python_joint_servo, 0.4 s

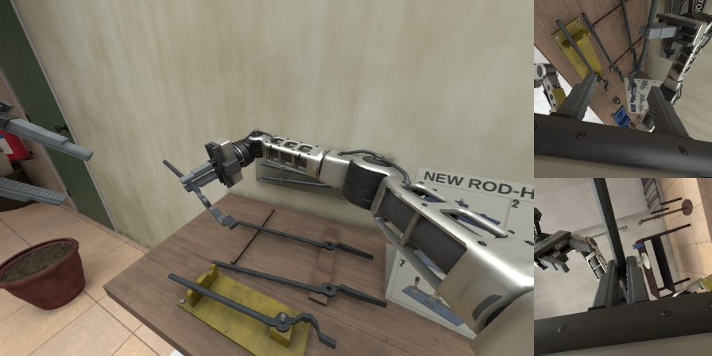R joints 92 21 -86 52 -17 82 7, 518 6 1078, -35 90 -25, 9 -24 -97, 11. L joints 109 59 -79 98 -46 74 -125, 437 150 1153, 12 -76 -64, 10 -63 77, 64. Torso joints 348. Base. Camera 127 -32 1254, 85 -32 -42, -35 -94 0
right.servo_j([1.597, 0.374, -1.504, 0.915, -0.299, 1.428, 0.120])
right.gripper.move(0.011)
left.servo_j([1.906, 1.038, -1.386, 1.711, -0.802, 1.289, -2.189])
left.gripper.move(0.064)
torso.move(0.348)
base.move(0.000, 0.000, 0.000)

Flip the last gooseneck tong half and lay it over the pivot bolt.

right.servo_j([1.508, 0.250, -1.389, 0.908, -0.125, 1.222, 0.079])
right.gripper.move(0.000)
left.servo_j([1.801, 1.100, -1.331, 1.650, -0.692, 1.181, -2.324])
left.gripper.move(0.054)
